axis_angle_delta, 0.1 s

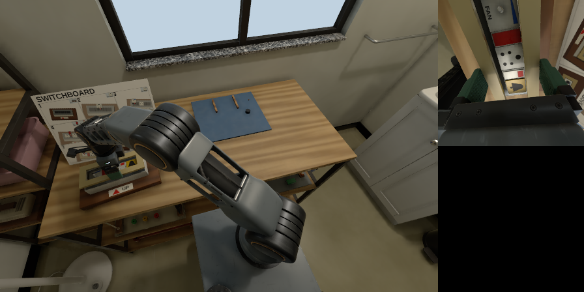R 430 438 111, -2 13 -99, 99 12 0, 89. Base. Camera 9 148 713, 55 -15 -82, -26 -97 0

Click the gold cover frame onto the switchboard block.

position: 0.3 0.2 -0.4; rotation: 0.24 0.97 0.00 0.5; gripper: 8.1
